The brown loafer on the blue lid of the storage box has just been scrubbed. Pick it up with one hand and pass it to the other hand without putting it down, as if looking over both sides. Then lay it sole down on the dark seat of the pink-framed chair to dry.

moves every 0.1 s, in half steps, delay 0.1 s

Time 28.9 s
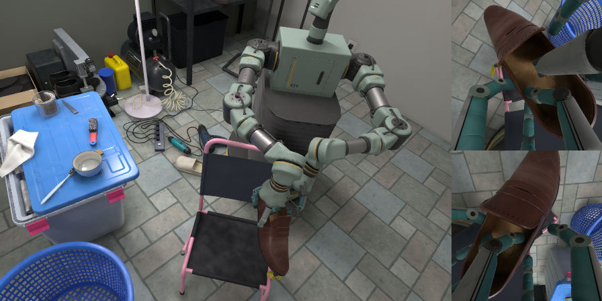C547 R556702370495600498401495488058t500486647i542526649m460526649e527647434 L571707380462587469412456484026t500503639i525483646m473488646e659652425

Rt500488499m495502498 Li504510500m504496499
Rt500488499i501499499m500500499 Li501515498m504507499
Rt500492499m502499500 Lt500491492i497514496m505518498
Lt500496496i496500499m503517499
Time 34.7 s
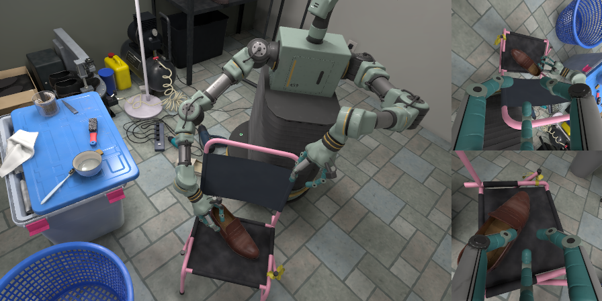C547 R522770393560573466433522429039t500472647i523514646m477513647e487691474 L580676388469595492418469452053t500534646i530483646m470483647e660630426

hold
R505512504500502500500
R508530509501504497500
R513552513502506496500
R514562515504508495500
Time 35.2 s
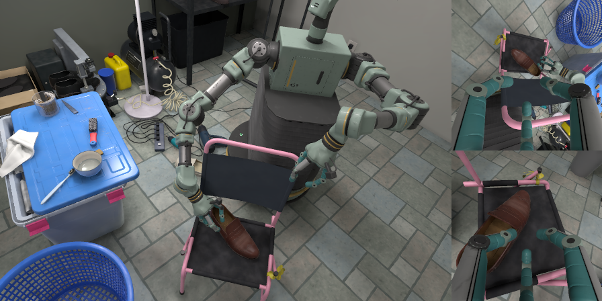C547 R522772393560573466433522429039t500472647i523514646m477513647e488692474 L580676388469595492418469452053t500534646i530483646m470483647e660630426

R514562515502508496500
R513554513502508496500
R512544512
R508536509501504497500
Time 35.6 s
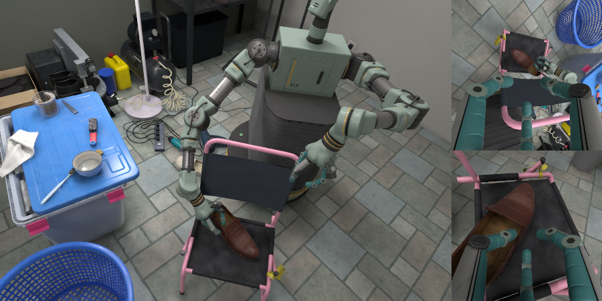C547 R524783395560571464430526433039t500472647i523514646m477513647e495701474 L580676388469595492418469452053t500534646i530483646m470483647e660630426

R506532510501504497500
R507526508501504497500
R504516507502504499500
R505506504
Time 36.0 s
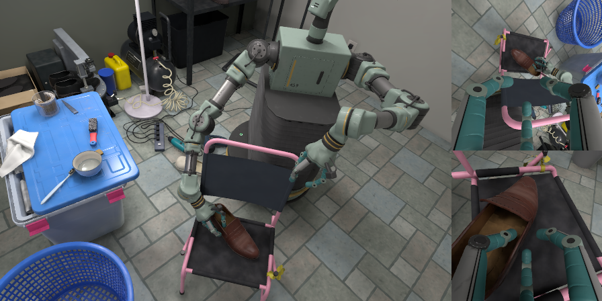C547 R525788396561571464430527434039t500472647i523514646m477513647e499704473 L580676388469595492418469452053t500534646i530483646m470483647e660630426

hold
hold
hold
R501496502t500511502
Rt500520494
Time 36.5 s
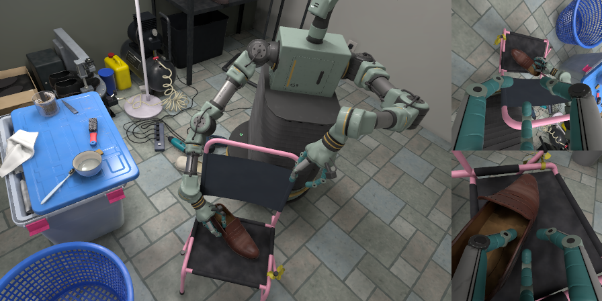C547 R526790397561571464429528435038t500473647i523514646m477513647e500704473 L580676388469595492418469452053t500534646i530483646m470483647e660630426

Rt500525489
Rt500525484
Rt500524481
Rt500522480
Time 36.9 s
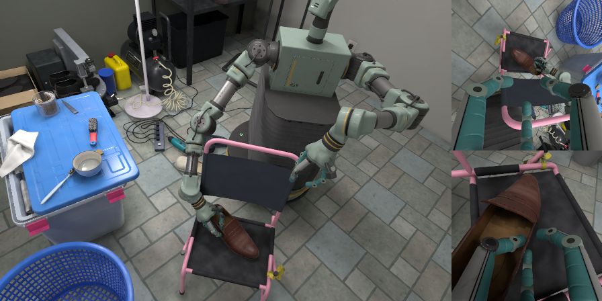C547 R526790397561571464429527435025t500496639i523514646m476518647e500705473 L580676388469595492418469452053t500534646i530483646m470483647e660630426

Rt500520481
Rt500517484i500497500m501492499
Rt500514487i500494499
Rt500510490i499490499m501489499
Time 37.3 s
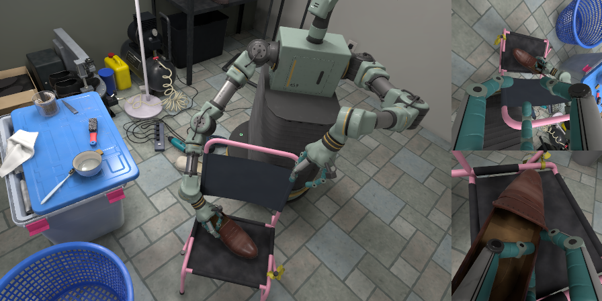C547 R525790396560571463429527435032t500507632i524520647m476523647e500704473 L580676388469595492418469452053t500534646i530483646m470483647e660630426

Ri496489498m498490500
hold
Ri496493499
Ri497494499m499491500
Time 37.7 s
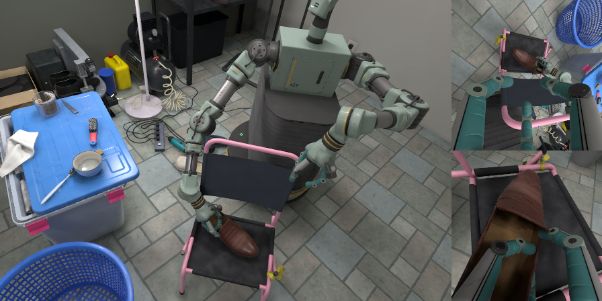C547 R525789396561570463429527435031t500508631i526516647m477522647e499704473 L580676389469595492418469452053t500534646i530483646m470483647e660630426

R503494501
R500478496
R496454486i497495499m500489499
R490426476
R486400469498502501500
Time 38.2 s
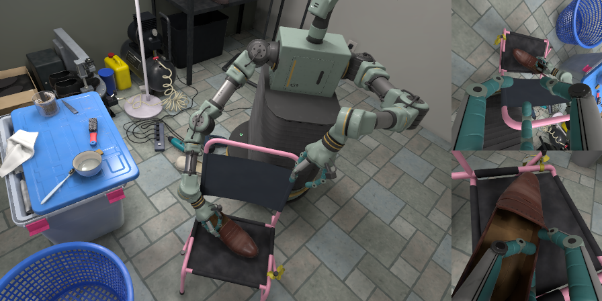C547 R525787396561571463429527435031t500508631i524515647m476523648e498703474 L580676388469595492418469451053t500534646i530483646m470483647e660630426

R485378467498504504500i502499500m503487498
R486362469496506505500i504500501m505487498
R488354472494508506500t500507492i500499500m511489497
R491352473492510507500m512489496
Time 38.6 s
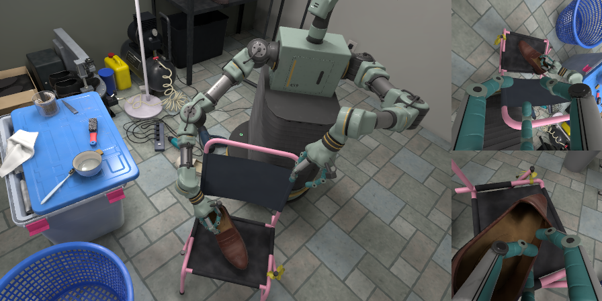C547 R522770390558572462427525436034t500511629i524512646m470522649e487692474 L580676388469595492418469452053t500534646i530483646m470483647e661630426

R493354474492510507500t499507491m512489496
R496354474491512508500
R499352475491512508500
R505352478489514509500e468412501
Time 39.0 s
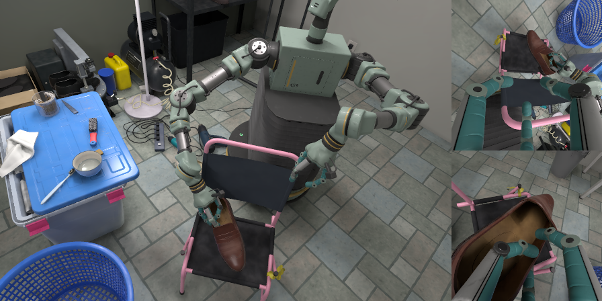C547 R520746385552573456422519440034t500512627i523511646m472522648e478677476 L580676388469595492418469452053t500534646i530483646m470483647e661630426

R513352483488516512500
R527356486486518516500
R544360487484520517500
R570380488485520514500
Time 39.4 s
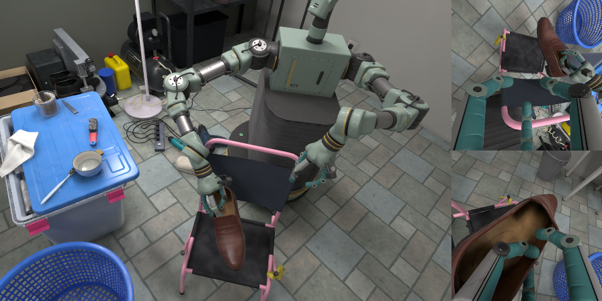C547 R522720381540574446415507447034t500513626i523511646m472522648e472659477 L580676388469595492418469452053t500534646i530483646m470483647e661630426

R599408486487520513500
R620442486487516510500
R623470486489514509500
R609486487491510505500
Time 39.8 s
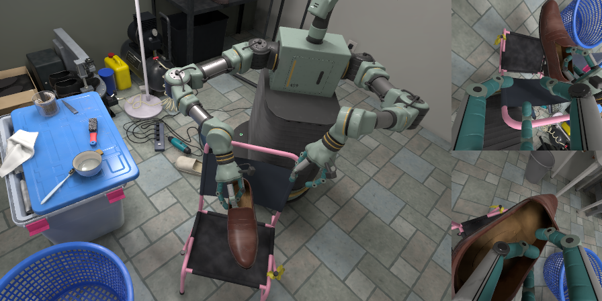C547 R538706378528573437410496456034t500513626i523511646m472522648e478656467 L580676388469595492418469452053t500534646i530483646m470483647e660630426

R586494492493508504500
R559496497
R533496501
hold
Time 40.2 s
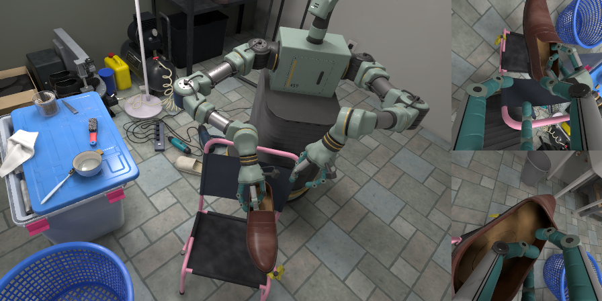C547 R550706376523572434409493460034t500513626i523511646m472522648e484658461 L580676388469595492418469451053t500534646i530483646m470483647e660630426

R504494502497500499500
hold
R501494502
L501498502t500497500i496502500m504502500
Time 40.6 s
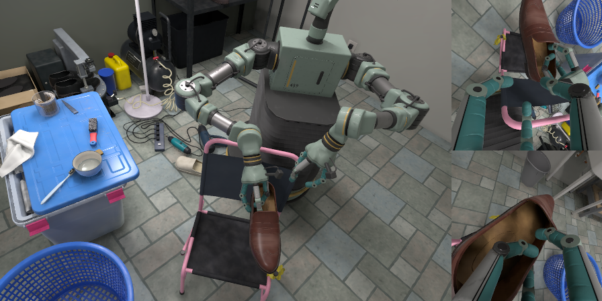C547 R552706376523571434409492460033t500512627i523511646m472522648e484658460 L580676388469595492418469452053t500534646i530483646m470483647e660630426

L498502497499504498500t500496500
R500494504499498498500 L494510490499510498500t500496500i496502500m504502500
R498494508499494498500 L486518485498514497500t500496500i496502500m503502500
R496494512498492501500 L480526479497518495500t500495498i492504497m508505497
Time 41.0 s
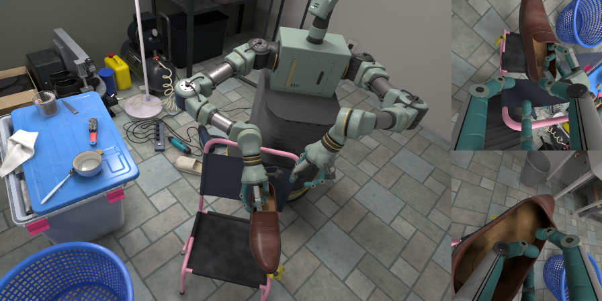C547 R552706376523571434409493460033t500512627i523511646m472522648e484658460 L580677388469595492417469453045t500531646i527485646m474485647e659630426

R495494515498488501500 L473534479496522493500t500498500i498501500m502501500
R493494516498486501500 L469540476496524493500t500494498i492505497m509505497
R493494516499486498500 L466544479498526492500t500501501i502499501m498499501
R494494518499486498500 L464546480496524493500
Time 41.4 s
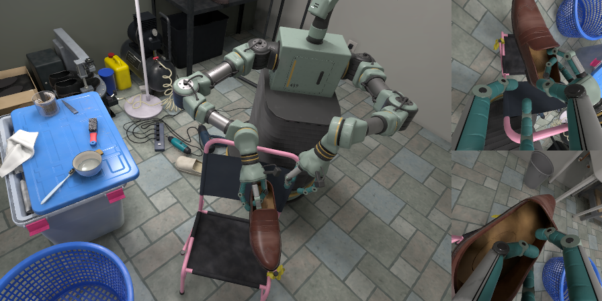C547 R551706378528571435412492454034t500513627i523511646m472522648e482658463 L575683383472596495410472466031t500525645i520489645m481489645e648633426

R494494518499486498500 L465544484496522493500i504497502m495497502
R495494515500488500500 L468540486496520493500t500501501
R497494511500490500500 L475532489497516495500
R498496508 L481522493497512495500
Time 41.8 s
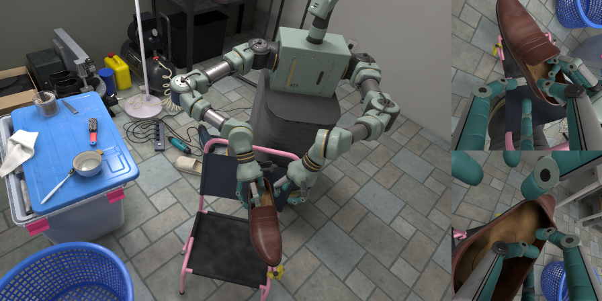C547 R550706381533571438416493447033t500512627i523511646m472522648e480657465 L569691380475597497406475478039t500528646i523486646m476486647e637637428

R499496505497496499500 L491514496498508497500
hold
R502494503
hold
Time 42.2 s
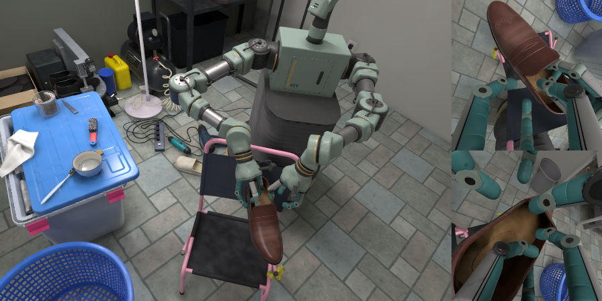C547 R550706381534571438417492445033t500512627i523511646m472522648e479657466 L567694379477597497404477483039t500528647i523486647m476486647e633638428

hold
hold
hold
L502496503
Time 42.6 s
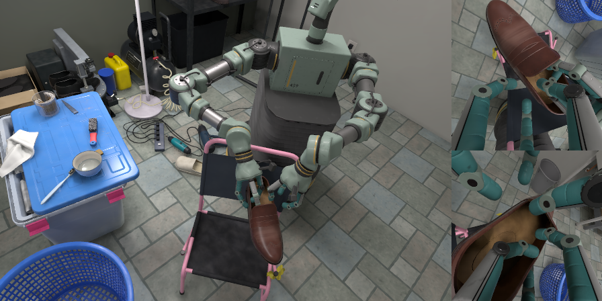C547 R550706381534571438417492445034t500512627i523511646m472522648e479657466 L567694379477597497404477483039t500528647i523486647m476486647e633638428

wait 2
L500516504
L499536505498500501500
L497552507
L496552505
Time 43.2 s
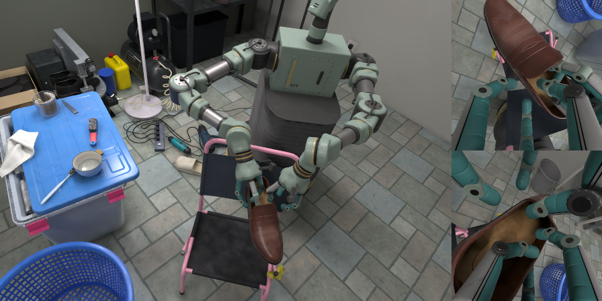C547 R550706381534571438417492445033t500512626i523511646m472522648e479657466 L566699380477597496404477483039t500528647i523486647m476486647e633641428

L494546506
L494538506
L498524504
hold
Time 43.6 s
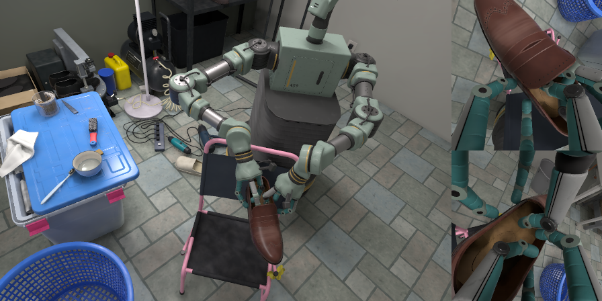C547 R550706381534571438417492445033t500512627i523511646m471522648e479657466 L565706380477597496404477483039t500528647i523486647m476486647e633645428

hold
R504494502 L502498503i501501500
hold
hold
Lt500489502
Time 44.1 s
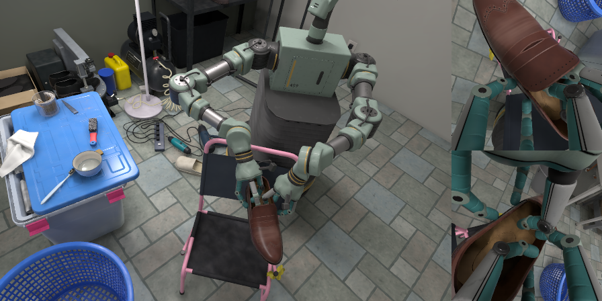C547 R550706381534571438417492445034t500512627i523511646m471522648e479657466 L565707380477597496404477483039t500528647i524486647m476486647e633646428

Lt500480494
Lt500475488
Lt500475485
R501494502 Lt500480487
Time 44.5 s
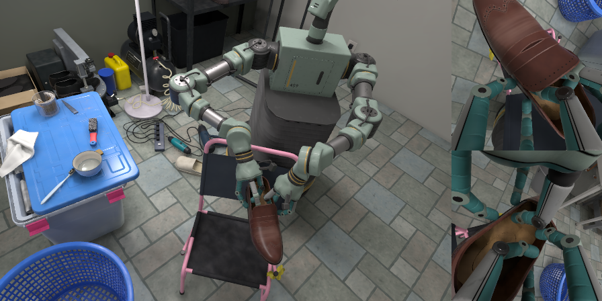C547 R550706381534571438417492445034t500512627i523511646m471522648e479657466 L565707380477597496404477483027t500509642i524485647m476486647e633646428

Lt500480486
Lt500481485m500502500
Lt500482486i501507500m501504500
hold
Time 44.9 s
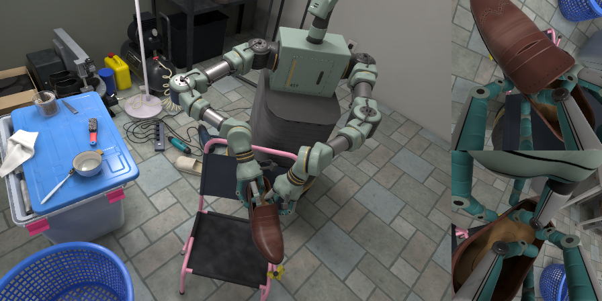C547 R551706381534571438417492445033t500511628i523511646m471522648e479657465 L565707380477597496404477483026t500503640i523480647m476483647e632646428

hold
Rt500482515m487507500 Li501508499
Rt500482513m487505500
Rt500485510m487502499
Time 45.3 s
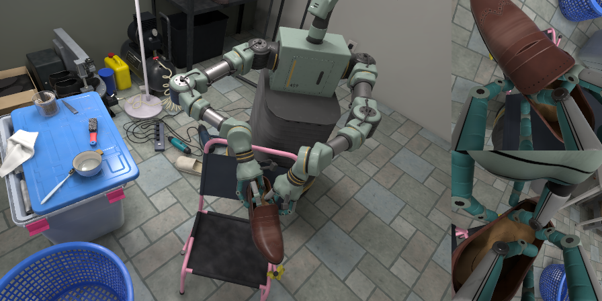C547 R550705381534571438417492445030t500504635i523511646m467523649e479657466 L565707380478597497404477483025t500501639i524480647m476483647e632646428

R501502502503500501500t500489502m491502498
Rt500489502m498501499
R502498503t500489501m501501500
hold
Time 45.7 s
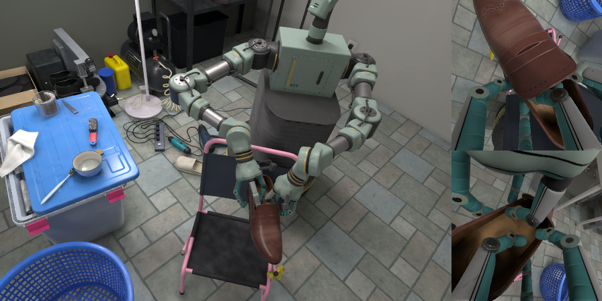C547 R550706381534571439417493445042t500489641i523511646m457526647e479657466 L565707380478597496404477483025t500500639i524480647m477481647e632646428

Rt500493506
Rt500509501
Rt500512499
Rt500510498
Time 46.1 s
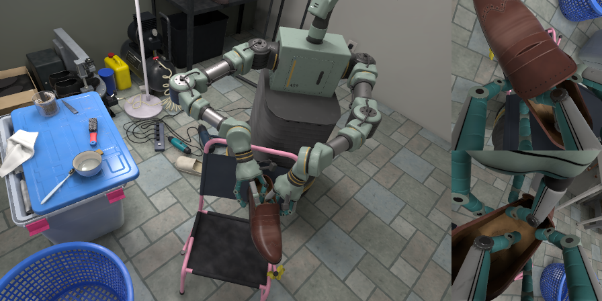C547 R550706381534571439417493445042t500486645i522511646m459526648e479657466 L565707380477597496404477483025t500500639i524480646m477481647e632646428

R503498501t500503501
hold
hold
R496478505
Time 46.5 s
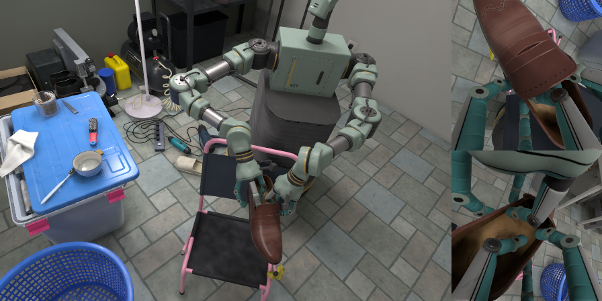C547 R550706381534572439417493445038t500492644i522511646m459526648e479657465 L565707380477597496404477483025t500500639i524480646m477481647e632646428

R490460506
R484440508
R477428509
R464414510m500499499
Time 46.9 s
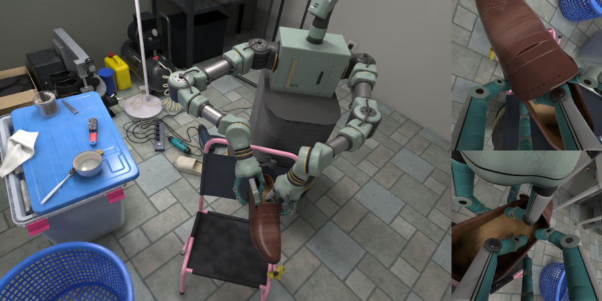C547 R548700382534571439417493445038t500492645i522511646m459526648e477653467 L565707380477597496404477483025t500499638i524480646m477481647e632646428

R446406512
R421420508m499499499e464458545
R399442503
R390464499
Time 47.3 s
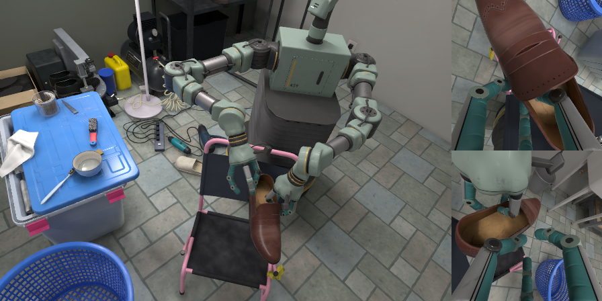C547 R538686383534571439417492445038t500492645i522511646m459524647e472646475 L565707380477597497404477483025t500499638i524480646m477481647e632646428

R396474498
R416482500 L501494502498502501500
R436486499
R463490501
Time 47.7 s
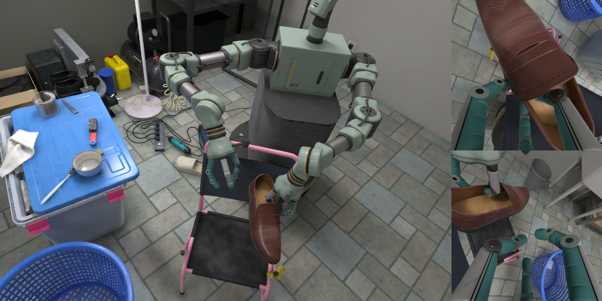C547 R521683383534571439417493445039t500492645i522511646m458524647e468645482 L565707380477597497404477483025t500499638i524480646m477481647e632646428

R482494501 L502494503
hold
hold
hold
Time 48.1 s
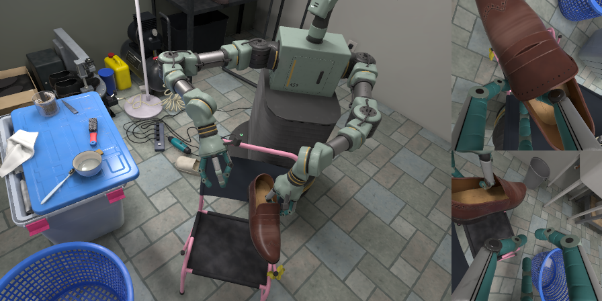C547 R518682383534571439417493445039t500492645i522511646m458524647e468645483 L565707380477597496404477484026t500499638i524480646m477481647e632646428

L510510501495502503500
L519530500491504505500
L531556497486508508500
L539574495483512510500
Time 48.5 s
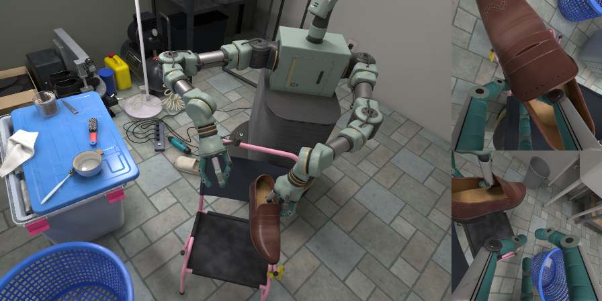C547 R518682383534571439417493445039t500492645i522511646m458524647e468645483 L566710380476597494404475486025t500499638i524480646m477481647e637649427

L546592495479516512500e580582493
L549604496478516513500
L546612498479516515500
L539616499479516515500
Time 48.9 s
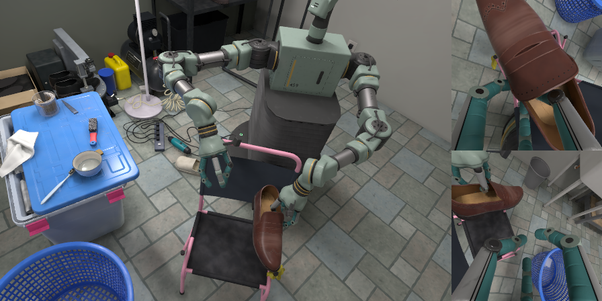C547 R518682383534571439417493445039t500492645i522511646m458524647e468645483 L572724378470595487405469495026t500499638i524480646m477481647e648659426

L528618504481514511500
L519622507485512509500
L509622511486508508500
L503624512488506507500
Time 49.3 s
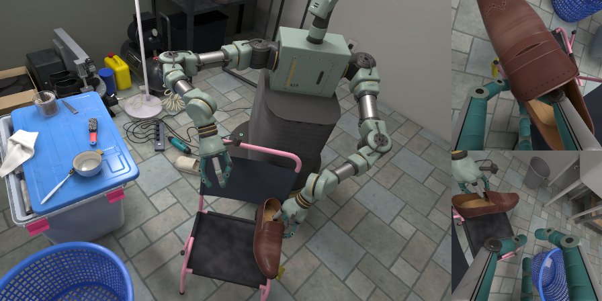C547 R518682383534571439417493445039t500492645i522511646m458524647e468645483 L577747378462590480408463508026t500498638i524480646m477480647e656677430

L497622518491504505500
L494620520493504504500
L493608523
L493596523
